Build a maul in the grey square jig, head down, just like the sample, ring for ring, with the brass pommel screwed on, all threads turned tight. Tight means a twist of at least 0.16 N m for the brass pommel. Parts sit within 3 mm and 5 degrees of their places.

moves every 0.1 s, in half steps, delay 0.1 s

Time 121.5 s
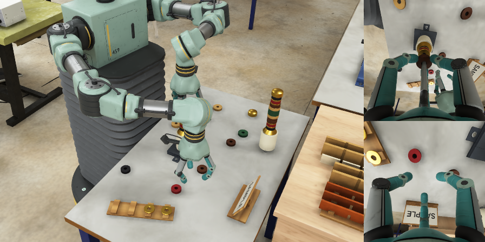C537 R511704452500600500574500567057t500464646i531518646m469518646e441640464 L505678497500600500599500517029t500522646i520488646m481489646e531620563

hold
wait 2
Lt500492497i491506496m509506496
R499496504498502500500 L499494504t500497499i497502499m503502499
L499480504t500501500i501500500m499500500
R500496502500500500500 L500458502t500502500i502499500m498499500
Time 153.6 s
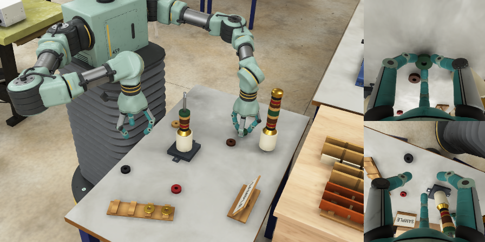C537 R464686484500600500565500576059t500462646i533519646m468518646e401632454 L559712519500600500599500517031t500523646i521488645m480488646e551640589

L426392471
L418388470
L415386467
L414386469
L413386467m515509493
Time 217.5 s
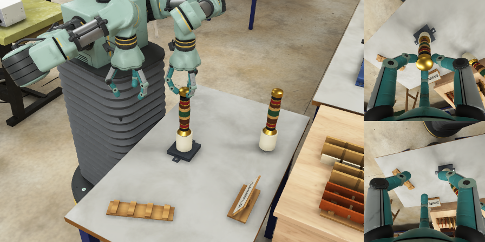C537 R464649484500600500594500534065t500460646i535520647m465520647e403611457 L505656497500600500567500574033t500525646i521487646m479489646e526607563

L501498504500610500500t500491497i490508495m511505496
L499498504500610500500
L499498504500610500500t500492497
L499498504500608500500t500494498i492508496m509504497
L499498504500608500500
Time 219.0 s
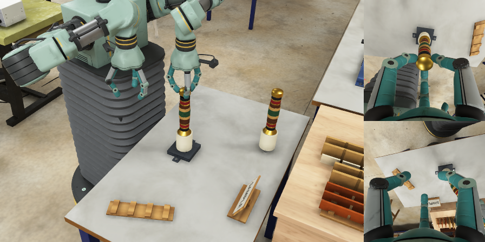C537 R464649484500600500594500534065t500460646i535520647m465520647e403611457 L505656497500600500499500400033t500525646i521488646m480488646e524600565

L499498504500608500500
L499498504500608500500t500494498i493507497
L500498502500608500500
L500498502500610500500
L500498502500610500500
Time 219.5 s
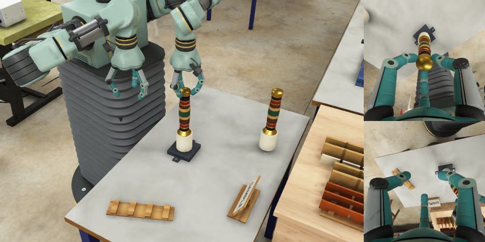C537 R464649484500600500594500534065t500460646i535520647m465520647e403611457 L505656497500600501427500431033t500525646i521488646m480488646e523599565

L499498504500610500500i493506497
L499500504500608500500
L499500504500608500500
L499498504500608500500
L499498504500610502500
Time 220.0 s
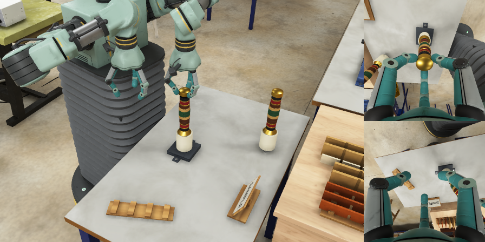C537 R464649484500600500594500534065t500460646i535520647m465520647e403611457 L505656497500600501400500505033t500525646i521488646m480488646e522598565

L499498504500610502500
L499498504500610500500
L499498504500608500500
L499498504500608500500
L499498504500600500500
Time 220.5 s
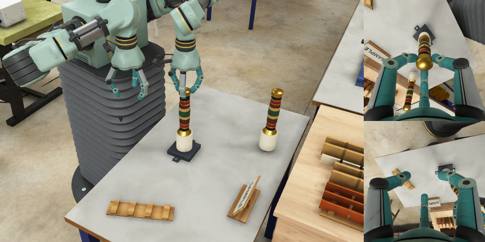C537 R464649484500600500594500534065t500460646i535520647m465520647e403611457 L505656497500600501434500575033t500525646i521488646m480488646e522597565

L499500504500572500500
L499500504500540500500
L499498504500516500500
hold
hold
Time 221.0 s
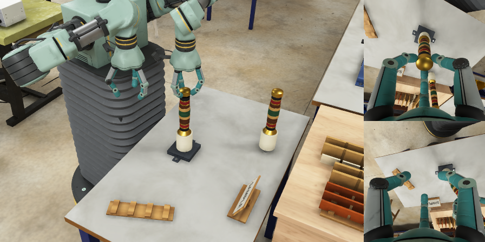C537 R464649484500600500594500534065t500460646i535520647m465520647e403611457 L505656497500600500462500593033t500525646i521488646m480488646e522596565

hold
L499500504t500496499i496504498m504502498
L499500504500498500500t500499500i499501500m501501500
L499500504500478500500t500501500i501499500m499499500
L499500504500450500500t500503500i502499500m498499500
L499500504500412500500t500504500i503498500m497498500
L500498502498384500500t500504500i503498500m497499500
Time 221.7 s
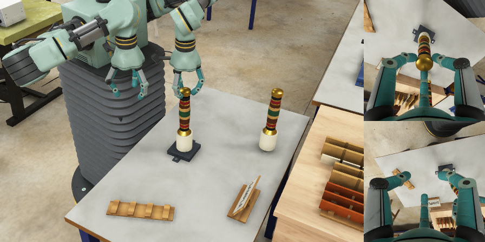C537 R464649484500600500594500534065t500460646i535520647m465520647e403611457 L505657497500600501441500581038t500528646i523487646m477486646e522597565

L499496504498368500500t500502500m497499500
L499496504498362500500t500501500i502499500m497498500
L499498504500358500500t500501500i502499500m497499500
L499498504500358500500m498499500
L500498502500358500500t500501500
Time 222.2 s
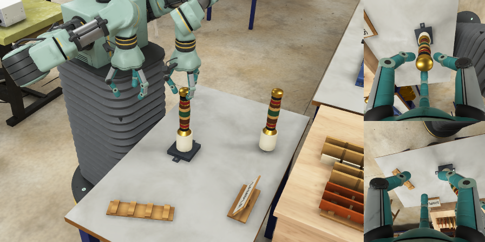C537 R464649484500600500594500534065t500460646i535520647m465520647e403611457 L505657497500600501400500493045t500531646i527485646m473485646e522597565

L499496504498358500500
L499496504498358500500
L499496504498358500500e507514497
L499498504500360500500
L499498504500360500500
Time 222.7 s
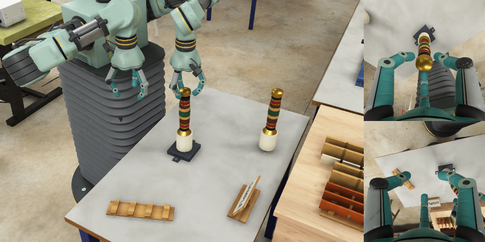C537 R464649484500600500594500534065t500460646i535520647m465520647e403611457 L505657497500600500456500410046t500531646i527485646m473484647e523598565

L499498504500358500500
L499498504500358500500
L499498504500358500500
L499498504500358500500
L499498504500358500500
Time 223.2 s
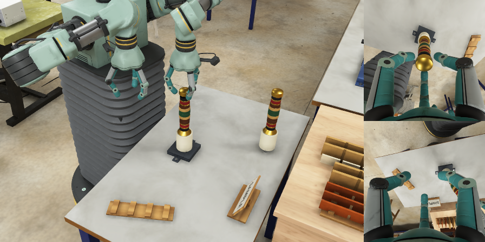C537 R464649484500600500594500534065t500460646i535520647m465520647e403611457 L505657497500600500555500417046t500531646i527485646m473484647e524600565

L499498504500360500500
L499498504500360500500
L499498504500360500500
L499498504500358500500
L499498504500358500500
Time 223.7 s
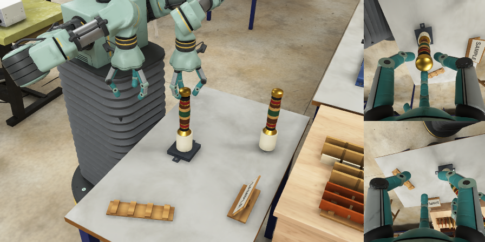C537 R464649484500600500594500534065t500460646i535520647m465520647e403611457 L505657497500600500600500505046t500531646i527485646m473484647e524601565

L499496504500358500500e502518492
L500496502500358500500
L499498504500358500500
L499498504500360500500
L499498504500368500500
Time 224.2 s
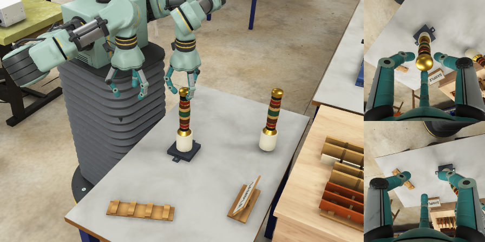C537 R464649484500600500594500534065t500460646i535520647m465520647e403612457 L505657497500600500545500589046t500531646i527485646m473484647e525604564

L499498504500378500500e504520493
L500498502500404500500e504530489
L499498504500442500500
hold
hold
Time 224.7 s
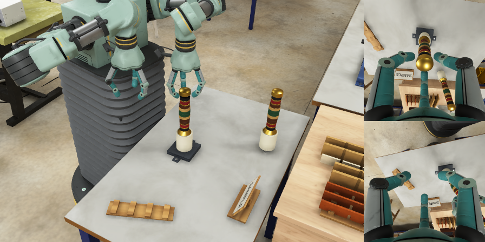C537 R464649484500600500594500534065t500460646i535520647m465520647e403611457 L505657497500600500484499599046t500531646i527485646m473484647e526608563

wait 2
Lt500496500i496502500m504502500
hold
Lt500496500m504502500
L500498502500508500500t500496500i496502500m504502500
L500498502500546500500t500494498i492505497m508505497
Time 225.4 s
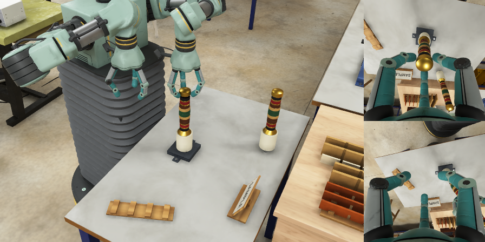C537 R464649484500600500594500534065t500460646i535520647m465520647e403611457 L505657497500600500484500599038t500527646i523486646m477486646e526608563

L499498504498590500500t500498500i498501500m502501500
L499498504498624500500t500495498i494504497m507504497
L499496504500638500500t500488496i487508494m515508494
L499498504500642500500t500484493i481511490m520511489
L499496504500642500500t500486494i483511492m519510491
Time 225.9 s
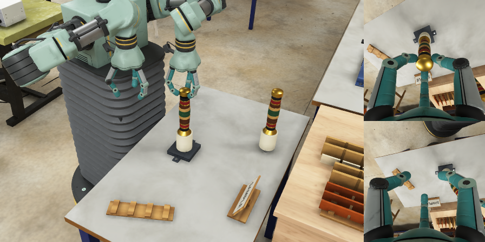C537 R464649484500600500594500534065t500460646i535520647m465520647e403611457 L505657497500600500554500584033t500524646i521488646m479488646e526605564

L499496504498642500500t500487495i485510493m517509492
L499496504498642500500t500489495i486509493m515508493
L499496504500642500500m514508493
L499496504500642500500t500490496i487508494
L500496502500642500500m513508494
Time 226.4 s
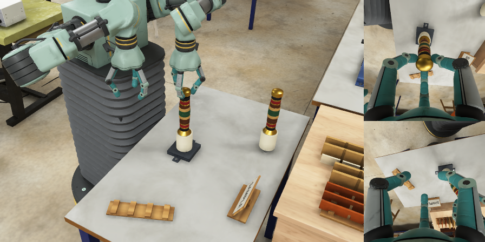C537 R464649484500600500594500534065t500460646i535520647m465520647e403611457 L505657497500600500600500496032t500524646i521488646m480488646e525602565

L500496502498642500500t500489496i486508494m514508494
L500496502498642500500
L499496504500642500500
L501498504500642500500e497502495
L499498504500642500500t500490496i488508494m513508493
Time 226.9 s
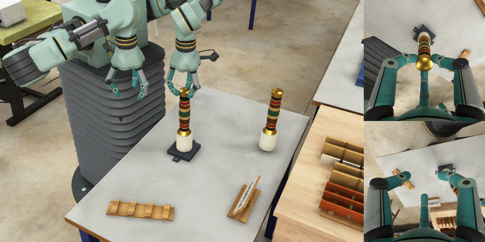C537 R464649484500600500594500534065t500460646i535520647m465520647e403611457 L505657497500600500546500411032t500524646i520488646m479488646e524600565

L499498504500642500500t500491496m513507494
L499496504498642500500
L499496504498642500500i489507495
L499496504500642500500t500490496i488508494
L499496504500642500500t500489496i487508494m514508493
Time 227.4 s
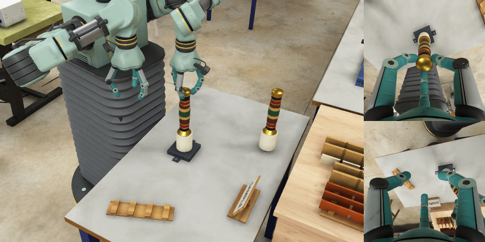C537 R464649484500600500594500534065t500460646i535520647m465520647e403611457 L505657497500600500446500416032t500525646i521488646m479488646e524599565

L500496502500642500500
L500498502500642500500
L499498504500642500500
L499496504500642500500
L499496504500642500500
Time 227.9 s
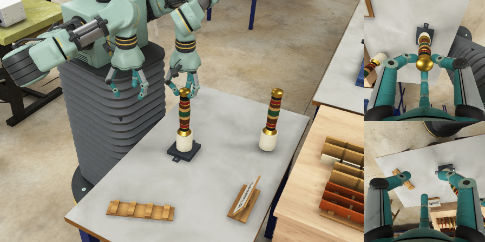C537 R464649484500600500594500534065t500460646i535520647m465520647e403611457 L505657497500600501400500504032t500524646i521488646m479488646e523597565

L499496504500642500500
L499496504500638500500t500490496i488508494m513507494
L499496504500620500500
L501496504498594500500e511522496
L503494505496558499500e519532498
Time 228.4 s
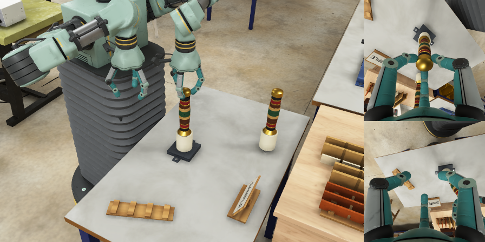C537 R464649484500600500594500534065t500460646i535520647m465520647e403611457 L505657497500600500448500585032t500525646i521488646m479488646e523597565

hold
R501496504 L502494502498510500500t500491497i490507495m512506495
Lt500493498i492505497m509505497
hold
L499496504m509505496
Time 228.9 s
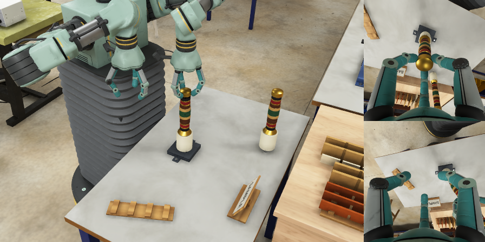C537 R464649484500600500594500534065t500460646i535520647m465520647e403611457 L505657497500600499465501594033t500525646i521488646m479488646e525600565

Lt500495498i495504497m506503497
Lt500499499i498501499m502501499
L499496504500494500500t500501500i501500500m499500500
R499498504 L497498504502476500500t500502500i502499500m498499500
L497498504502450500500t500503500i503498500m497498500
L497500504502416500500t500504500i504497500m495497500
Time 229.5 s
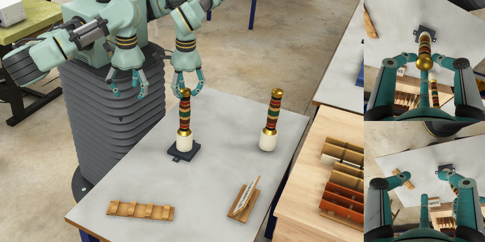C537 R464649484500600500594500534065t500460646i535520647m465520647e403611457 L505657497500600499458501591037t500527646i523487646m478487647e524600565

L497500504502386500500t500504500
L497498504500368500500
L499498504500360500500
L499498504498358500500e505518495
L499498504498358500500
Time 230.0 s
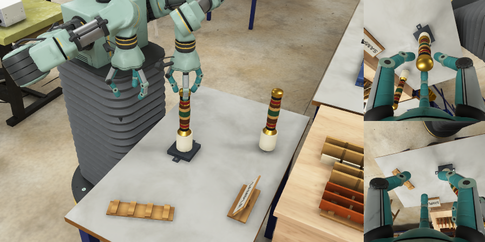C537 R464649484500600500594500534065t500460646i535520647m465520647e403611457 L505657497500600501404500527046t500531646i527485646m473485647e524602564

L499496504500358500500
L499496504500358500500
L499498504500358500500
L499498504498358500500e507522495
L499498504498360500500
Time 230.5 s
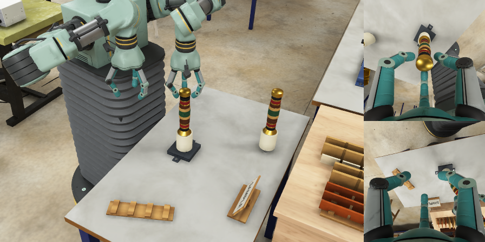C537 R464649484500600500594500534065t500460646i535520647m465520647e403611457 L505657497500600501429500430046t500531646i527485646m473484647e525605564

L499498504498358500500
L499498504500358500500
L499498504500358500500
L499496504500360500500
L499498504500358500500e503526494
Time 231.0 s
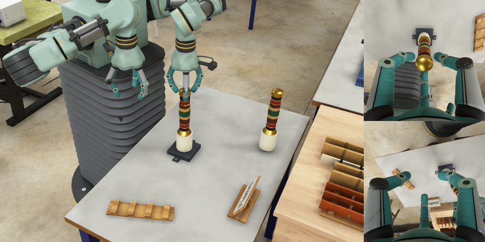C537 R464649484500600500594500534065t500460646i535520647m465520647e403611457 L505657497500600500525500403046t500531646i527485646m473484647e527608563

L499498504500358500500
L499498504500358500500
L499498504500358500500
L499496504498358500500
L499498504500358500500
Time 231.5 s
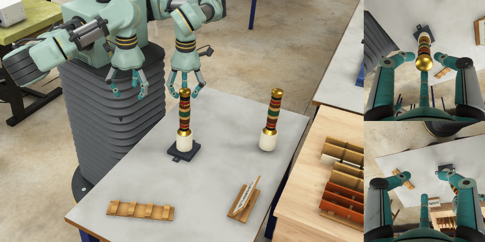C537 R464649484500600500594500534065t500460646i535520647m465520647e403611457 L505657497500600500596500473046t500531646i527485646m473484647e527613562

L499498504500360500500e498530489
L499498504500360500500
L500498502500360500500
L500496502500358500500e494516489
L499498504500358500500e497506495
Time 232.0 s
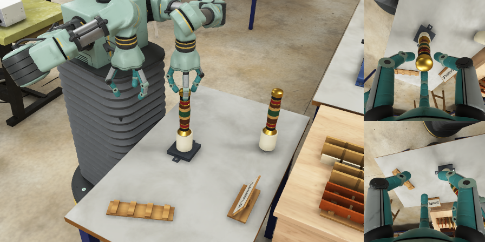C537 R464649484500600500594500534065t500460646i535520647m465520647e403611457 L505657497500600500572500570046t500531646i527485646m473484647e527618560

L499498504500358500500
L499498504498370500500
L499496504498410500500
L499498504500454500500
hold
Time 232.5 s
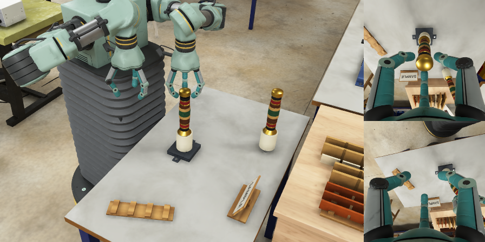C537 R464649484500600500594500534065t500460646i535520647m465520647e403611457 L505657497500600500491500600046t500531646i527485646m473484647e527619560

hold
hold
Lt500495500i496502500m504503500
hold
Li496502500m504503500
L499496504500508500500t500499500i499500500m501500500
